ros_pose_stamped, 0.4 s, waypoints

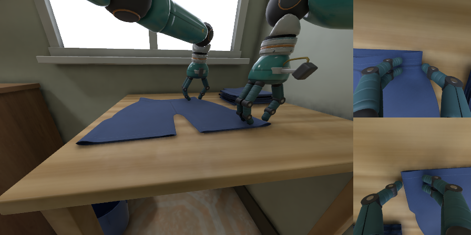R 517 -124 789, 1 0 -100, -41 91 0, 40, tips 0 -29 145, 12 28 147, -12 28 147. L 727 64 789, 19 9 -98, 40 -92 0, 40, tips 0 29 145, 12 -28 146, -12 -27 146. Base. Head 13 23. Camera 180 21 909, 90 21 -38, 23 -97 0
right_pose: {position: {x: 0.5174, y: -0.1243, z: 0.7889}, orientation: {x: -0.208, y: 0.978, z: 0.000, w: 0.003}}
right_gripper: {position: 0.0404}
right_thumb: {thumb_x: 0.0000, thumb_y: -0.0292, thumb_z: 0.1454}
right_index: {index_x: 0.0115, index_y: 0.0283, index_z: 0.1469}
right_middle: {middle_x: -0.0115, middle_y: 0.0284, middle_z: 0.1469}
left_pose: {position: {x: 0.7274, y: 0.0635, z: 0.7892}, orientation: {x: -0.974, y: -0.202, z: -0.103, w: 0.023}}
left_gripper: {position: 0.0396}
left_thumb: {thumb_x: 0.0000, thumb_y: 0.0290, thumb_z: 0.1455}
left_index: {index_x: 0.0115, index_y: -0.0280, index_z: 0.1464}
left_middle: {middle_x: -0.0115, middle_y: -0.0273, middle_z: 0.1455}
base: {forward: 0.0000, left: 0.0000, turn_left: 0.000}
head: {pan: 0.228, tilt: 0.395}

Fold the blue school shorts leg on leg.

right_pose: {position: {x: 0.5182, y: -0.1231, z: 0.7859}, orientation: {x: -0.208, y: 0.978, z: 0.014, w: 0.003}}
right_gripper: {position: 0.0323}
right_thumb: {thumb_x: 0.0000, thumb_y: -0.0252, thumb_z: 0.1449}
right_index: {index_x: 0.0115, index_y: 0.0240, index_z: 0.1463}
right_middle: {middle_x: -0.0115, middle_y: 0.0241, middle_z: 0.1463}
left_pose: {position: {x: 0.7281, y: 0.0644, z: 0.7826}, orientation: {x: -0.974, y: -0.203, z: -0.103, w: 0.019}}
left_gripper: {position: 0.0247}
left_thumb: {thumb_x: 0.0000, thumb_y: 0.0164, thumb_z: 0.1420}
left_index: {index_x: 0.0115, index_y: -0.0194, index_z: 0.1444}
left_middle: {middle_x: -0.0115, middle_y: -0.0194, middle_z: 0.1450}
base: {forward: 0.0003, left: 0.0001, turn_left: 0.000}
